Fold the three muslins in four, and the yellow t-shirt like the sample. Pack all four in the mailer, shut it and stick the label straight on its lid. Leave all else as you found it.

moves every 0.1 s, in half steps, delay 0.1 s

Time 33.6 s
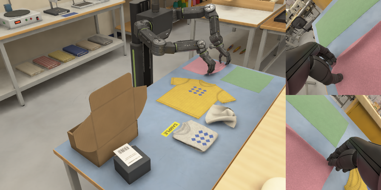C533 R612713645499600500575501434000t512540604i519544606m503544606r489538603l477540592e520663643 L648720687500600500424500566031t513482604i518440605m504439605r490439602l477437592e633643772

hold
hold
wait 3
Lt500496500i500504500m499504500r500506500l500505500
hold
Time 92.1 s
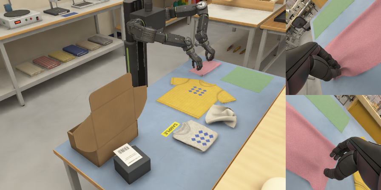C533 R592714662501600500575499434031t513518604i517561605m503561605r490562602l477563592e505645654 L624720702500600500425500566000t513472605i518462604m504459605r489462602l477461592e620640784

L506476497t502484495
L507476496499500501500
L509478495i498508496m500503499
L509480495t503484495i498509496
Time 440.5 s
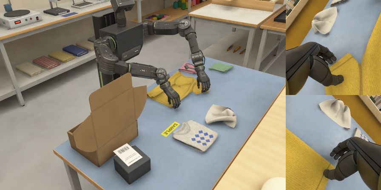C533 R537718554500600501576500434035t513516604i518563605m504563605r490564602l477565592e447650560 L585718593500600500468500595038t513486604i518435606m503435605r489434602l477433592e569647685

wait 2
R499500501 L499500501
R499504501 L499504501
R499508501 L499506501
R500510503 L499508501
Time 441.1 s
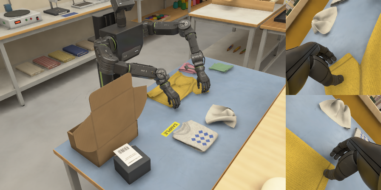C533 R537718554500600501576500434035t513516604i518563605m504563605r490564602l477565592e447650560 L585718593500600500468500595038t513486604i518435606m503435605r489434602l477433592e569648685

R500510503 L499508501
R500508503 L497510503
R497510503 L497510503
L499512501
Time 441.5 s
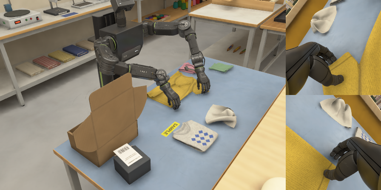C533 R537720554500600500576500434035t512516604i518563605m504563605r490564602l477565592e448651560 L585720593500600500468500595038t512486604i518435606m503435605r489434602l477433592e569649685

R499508501 L499512501t501501501
Lt501502501
Rt501498501
hold
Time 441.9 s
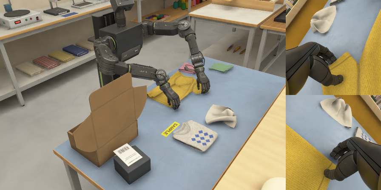C533 R537720555500600501576500434034t512517604i518563605m504563605r490564602l477565592e448651560 L585720593500600500468500595038t512485604i518435606m503435605r489434602l477433592e569649684

hold
R499508501t501504501i500495500m500495500r500495500l500494500 L500510503t501496500i500506500m500505500r500505500l500506500
R497508503500500500500t501504500 L500510506501500501500
R494508505t501505500i500494500m500495500r500495500l500495500 L500508508t501496500i500506500m500505500r500505500l500505500
R494508505t501505500i500494500m500495500r500495500l500495500 L498508510t501496500i500507500m500505500r500505500l500505500
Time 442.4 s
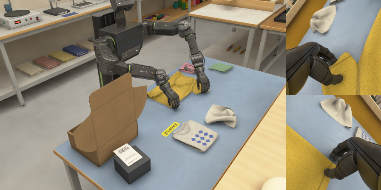C533 R537720555500600501576501434028t512519605i518559605m504559605r490560602l477560592e448651560 L585720593500600500468500595032t512483604i518438606m504439605r489439602l477438592e569649684

R494508505i500494500m500495500r500495500l500495500 L497508511t501496500m500505500r500505500l500505500
R493506507t501504500i500494500m500495500r500495500l500495500 L497508511t501496500i500509499m500505500r500505500l500505500
R493506507t501504500i500494500m500495500r500495500l500495500 L497508511t501496500i500509499m500505500r500506500l500505500
R491506505t501503500i500494500m500495500r500495500l500495500 L497508511t501496500i500509499m500505500r500506500l501505500
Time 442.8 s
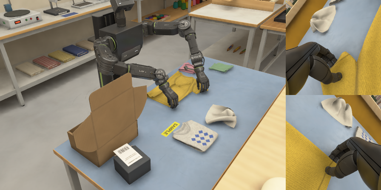C533 R536720556500600501576501435017t512523604i518552606m504554605r490554602l476554592e447651559 L585720594500600500468500595023t512479604i518442606m504445605r489444602l476444592e569649686

Rt501503501i500494500m500495500r500495500l500495500 L495508510i500506500m500505500r500506500l501505500
R497506503t501503501i500493500m500494500r500495500l501495500 L498508507t501498501i500506500m500506500r500506500l500505500
Rt501503501i500493499m500494500r500495500l501495500 Lt500498501i500506500m500506500r500506500l500505500
R499508501t501505500i500493498m500494499r500495500l500495500 Lt500497500i500508499m500506499r500506500l500505500
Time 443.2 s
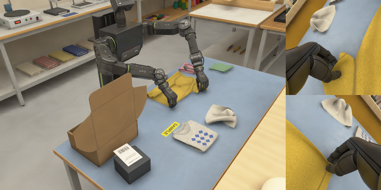C533 R535720556500600501575501434005t512528605i518545606m504547606r490547602l477547592e446651559 L584720596500600500468500595011t512474604i518450606m504452606r489452603l477451592e570648687

Rt501507500i500494498m500493499r500494500l500495500 L500508503t500495500i500508499m500506500r500506500l500505500
Rm500494499r500494500l500495500 Lt500495500i500507498m500505500r500506499l500505500
Rt501506498i499498499m500499499r500495500 Lt500495500m500505500r500505499l500505500
Rt502515495i498493497m500495497 Lt501494499m500502499
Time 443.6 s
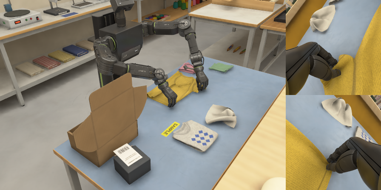C533 R535719557500600501576501434000t512530606i518542605m503542607r490540603l477541592e446651559 L584720596500600501468499595001t512472605i518459605m503458606r489460602l476457592e570648687

R500508500t503522491i498489495m500493496 Lt501486495i499507497m500504497
Rt503524491i499487495 Lt502479492i498511496m501506497
Lt502478491m501506497l500501500
R499508499t504523491 Li498512495
hold
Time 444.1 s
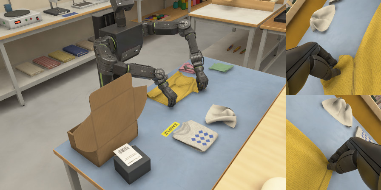C533 R535720557500600501576501434000t510532605i515542605m502542605r490538603l477540592e446651559 L584720596499600501468499595000t512470605i517458605m504459606r489462602l476460592e570648687

hold
Lm500507497
hold
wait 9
R499504499 L499498501499498499500
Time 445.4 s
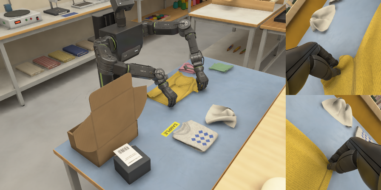C533 R535720557500600501576501434000t510532605i514542605m502542605r490538603l477540592e446651559 L584720596500600501468499595000t513470605i520460605m504460606r489462602l476460592e570648687

R496498498497500500500 L497488503499494499500
R496490498494500497500 L496474504496490498500
R494482503493500493500 L493462507496486498500
R493472507492500491500 L487452512494484497500
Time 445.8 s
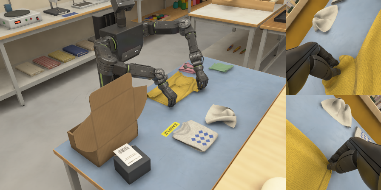C533 R535719556501600499575499434000t510532605i514542605m502541605r490538603l477540592e446651559 L584718596500600499464501593000t513470605i520460605m504460606r489462602l476460592e570646688

R488470508492500491500 L485450516494482497500
R487470509492500491500 L480450519494480497500t502478492
R487474512493500493500 L477454522494480497500e498464518
R485476514493500493500 L471458527496480498500
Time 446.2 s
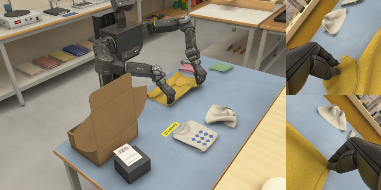C533 R533714557506600495575492435000t510532605i514542605m502541605r490538603l477540592e442650558 L582710598502600496455504589000t512470605i520460605m504460606r489462602l476460592e570640692

R484478515493500493500 L468464530497482497500i496511495m500508496
R482482516493500493500 L465470533497482497500
R480486516493500493500 L462474536497480497500t503478491i497513494
R478490518493500493500 L461480537496480498500
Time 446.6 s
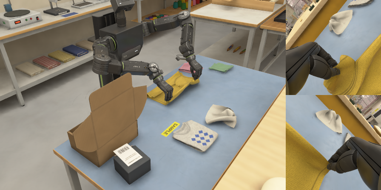C533 R531710559510599490575486435000t510532605i514542605m502541605r490538603l477540592e438649558 L577703603505600494444508583000t511469605i516458605m506460606r489462602l476460592e570635696

R477492519492500491500 L459484538496480498500
R478494521492500491500e484502498 L459492538497482497500e498488510
R480498519493500493500e484504498 L459498538496482496500
R481500518495500491500e489504500 L461504537497482497500
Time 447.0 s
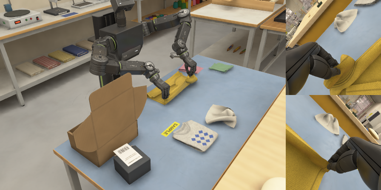C533 R527709563516598485574478436000t510532605i514542605m502541605r490538603l477540592e434650558 L569700610507599492434511574000t512470605i518459605m506459607r489462602l476460592e570632700

R482502516496500493500 L465508533497482497500
R484502515495500494500 L471508527499486499500
R485504511496500496500 L478508521500490497500
L487504512
